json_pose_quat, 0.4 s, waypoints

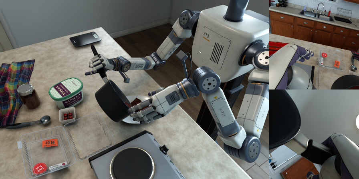R 674 -209 250, 99 -3 -10, 10 45 89, 0, tips 10 22 123, 20 36 70, 6 38 65, -9 35 61, -17 26 91. L 585 121 309, 37 -67 -65, -91 -41 -10, 96, tips 15 12 123, 21 -106 124, 4 -106 125, -13 -107 122, -28 -104 102. Base. Camera 836 511 815, -36 -63 -69, -87 50 0
{"right": {"position": [0.674, -0.209, 0.250], "rotation": [0.576, 0.396, 0.628, 0.343], "gripper": 0.000, "thumb": [0.010, 0.022, 0.123], "index": [0.020, 0.036, 0.070], "middle": [0.006, 0.038, 0.065], "ring": [-0.009, 0.035, 0.061], "little": [-0.017, 0.026, 0.091]}, "left": {"position": [0.585, 0.121, 0.309], "rotation": [0.189, 0.749, -0.511, 0.376], "gripper": 0.096, "thumb": [0.015, 0.012, 0.123], "index": [0.021, -0.106, 0.124], "middle": [0.004, -0.106, 0.125], "ring": [-0.013, -0.107, 0.122], "little": [-0.028, -0.104, 0.102]}, "base": [0.000, 0.000, 0.000]}

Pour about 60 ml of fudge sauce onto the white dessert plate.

{"right": {"position": [0.639, -0.207, 0.256], "rotation": [0.633, 0.373, 0.563, 0.379], "thumb": [0.010, 0.023, 0.123], "index": [0.020, 0.036, 0.069], "middle": [0.004, 0.042, 0.064], "ring": [-0.011, 0.038, 0.059], "little": [-0.016, 0.025, 0.091]}, "left": {"position": [0.584, 0.121, 0.310], "rotation": [0.189, 0.749, -0.512, 0.377]}}
